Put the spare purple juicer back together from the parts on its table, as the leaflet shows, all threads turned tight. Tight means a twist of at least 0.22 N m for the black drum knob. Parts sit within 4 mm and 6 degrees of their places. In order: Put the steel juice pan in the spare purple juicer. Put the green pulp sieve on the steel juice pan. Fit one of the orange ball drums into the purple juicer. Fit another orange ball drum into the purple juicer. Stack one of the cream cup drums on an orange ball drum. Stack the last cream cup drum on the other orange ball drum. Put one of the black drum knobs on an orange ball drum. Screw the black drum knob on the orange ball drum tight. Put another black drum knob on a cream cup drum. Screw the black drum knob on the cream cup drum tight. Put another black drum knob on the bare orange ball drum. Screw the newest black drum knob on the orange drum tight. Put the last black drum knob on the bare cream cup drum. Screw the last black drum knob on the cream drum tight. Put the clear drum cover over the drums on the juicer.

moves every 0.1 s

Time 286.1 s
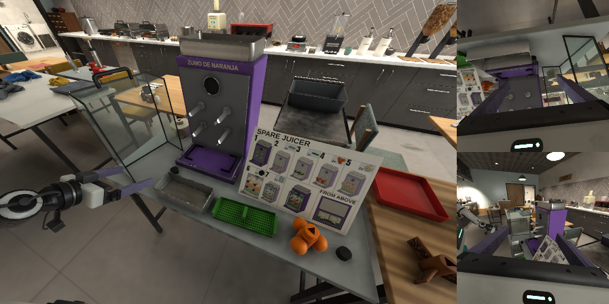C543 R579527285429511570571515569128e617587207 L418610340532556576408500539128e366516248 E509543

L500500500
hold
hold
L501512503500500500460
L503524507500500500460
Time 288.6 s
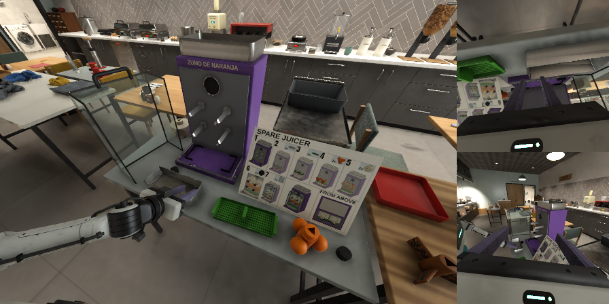C543 R579527285429511570571515569128e617587207 L463631337530564571408500539040e375572259 E509543

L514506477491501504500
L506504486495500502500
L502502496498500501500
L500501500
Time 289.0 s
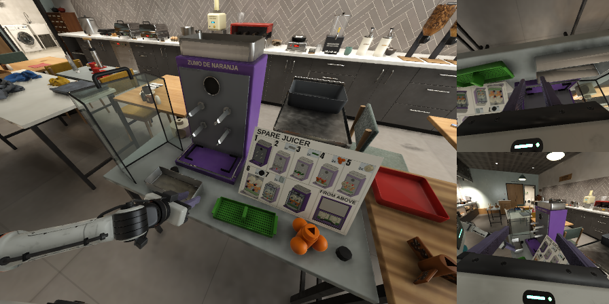C543 R579527285429511570571515569128e617587207 L466633332528570566408500539040e377575261 E509543

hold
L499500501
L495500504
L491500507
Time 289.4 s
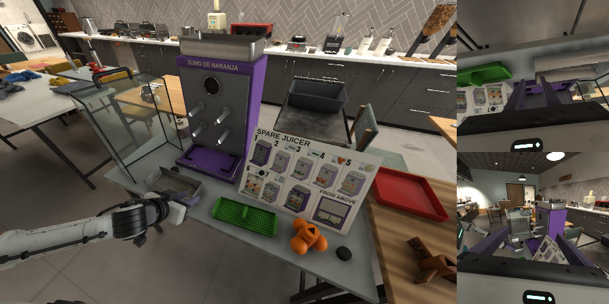C543 R579527285429511570571515569128e617587207 L464633334528570566408500540040e377574261 E509543

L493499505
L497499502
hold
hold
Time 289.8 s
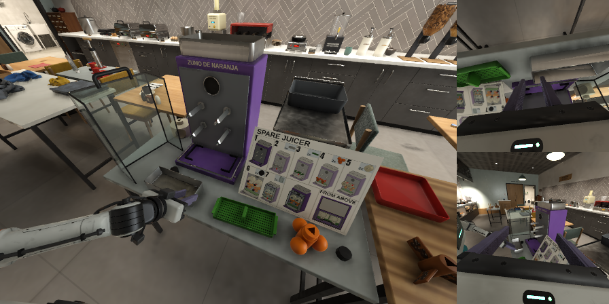C543 R579527285429511570571515569128e617587207 L463633334528570566408500540040e376573261 E509543

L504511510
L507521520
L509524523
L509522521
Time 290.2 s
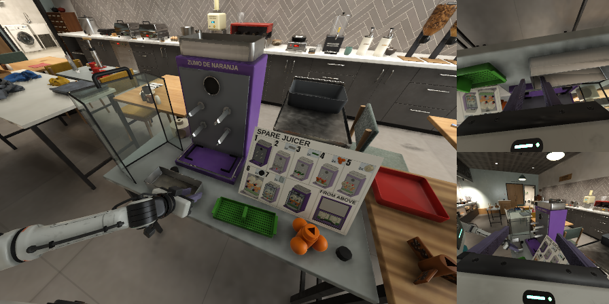C543 R579527285429511570571515569128e617587207 L466641342528570566408500540040e380578264 E509543

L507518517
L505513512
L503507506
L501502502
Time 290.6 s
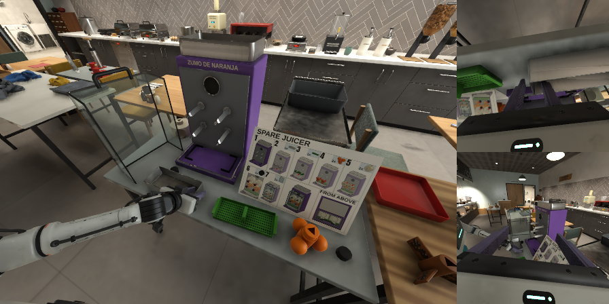C543 R579527285429511570571515569128e617587207 L468646347528570566408500540040e385582266 E509543

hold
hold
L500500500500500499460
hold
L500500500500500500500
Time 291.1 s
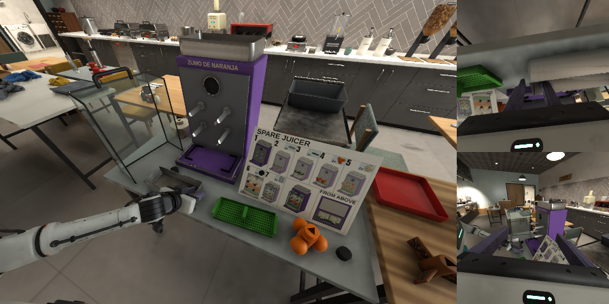C543 R579527285429511570571515569128e617587207 L468646347529569566408501540040e385582266 E509543

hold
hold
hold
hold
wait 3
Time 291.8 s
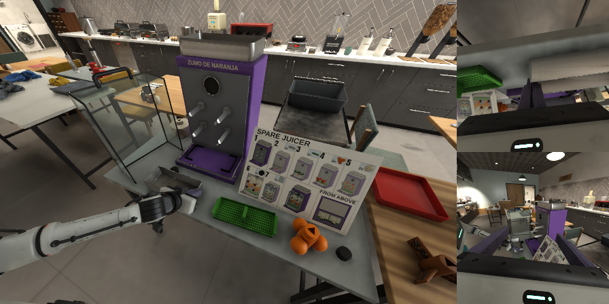C543 R579527285429511570571515569128e617587207 L468646347529569566408500540003e385582266 E509543

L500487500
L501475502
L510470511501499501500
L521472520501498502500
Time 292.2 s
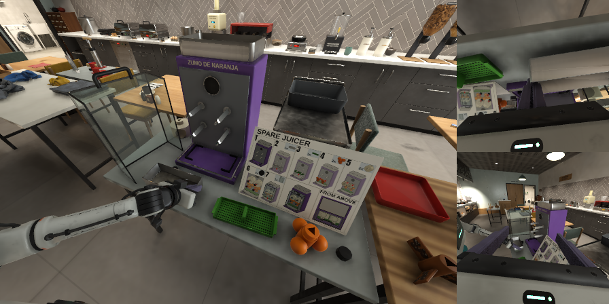C543 R579527285429511570571515569128e617587207 L470638349529570566408502539003e385580269 E509543

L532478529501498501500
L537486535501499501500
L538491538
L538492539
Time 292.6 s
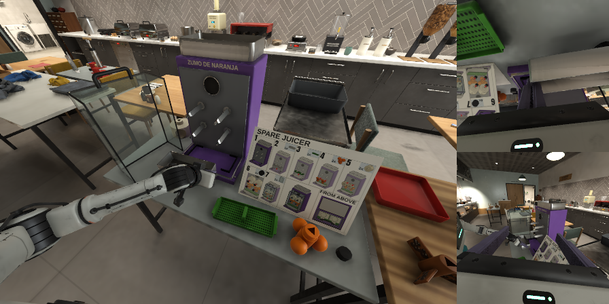C543 R579527285429511570571515569128e617587207 L485631363527570566407502537003e401584282 E509543

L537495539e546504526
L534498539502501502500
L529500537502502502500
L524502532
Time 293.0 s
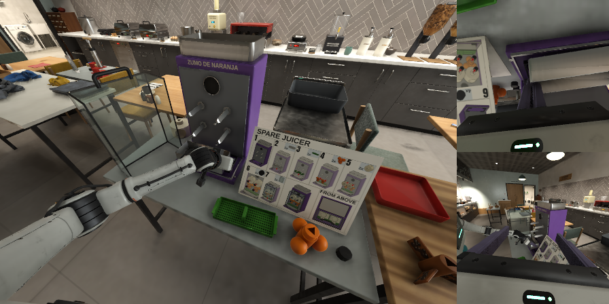C543 R579527285429511570571515569128e617587207 L499630378528570566408501538003e419584293 E509543

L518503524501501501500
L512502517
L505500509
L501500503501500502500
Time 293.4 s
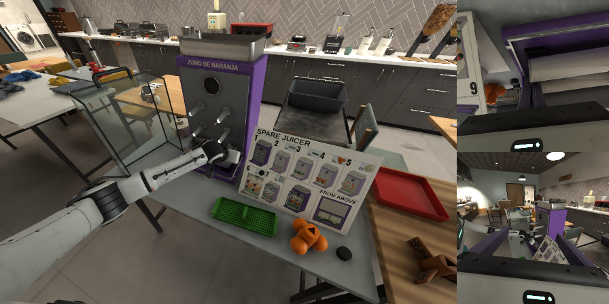C543 R579527285429511570571515569128e617587206 L506632388529570566408501540003e428582296 E509543

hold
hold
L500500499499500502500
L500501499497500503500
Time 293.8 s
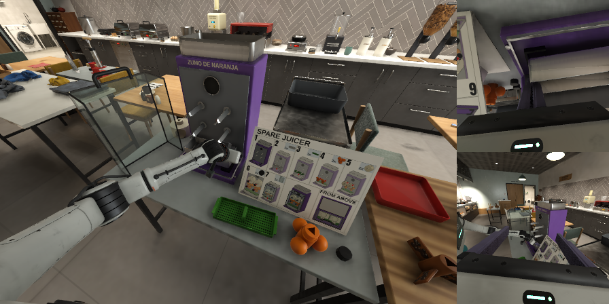C543 R579527285429511570571515569128e617587207 L506632388529570565408501539003e429581297 E509543

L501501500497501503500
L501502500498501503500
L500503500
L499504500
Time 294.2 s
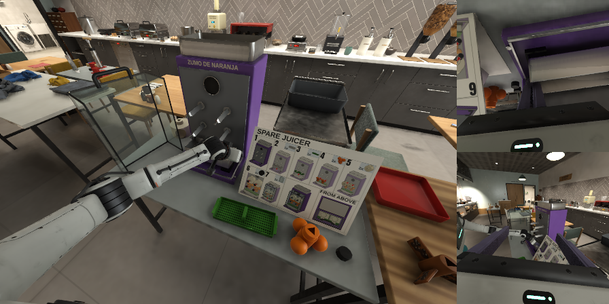C543 R579527285429511570571515569128e617587207 L507633388528574562409501540003e431580298 E509543

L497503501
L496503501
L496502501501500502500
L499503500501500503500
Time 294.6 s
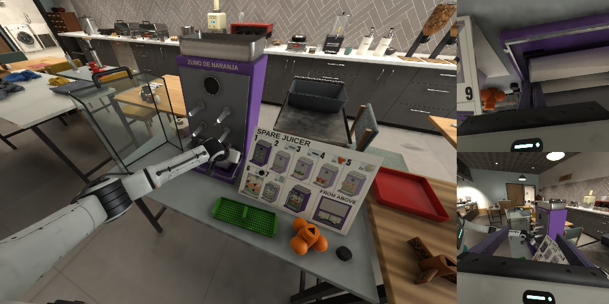C543 R579527285429511570571515569128e617587207 L505635389528574562408500540003e430580298 E509543

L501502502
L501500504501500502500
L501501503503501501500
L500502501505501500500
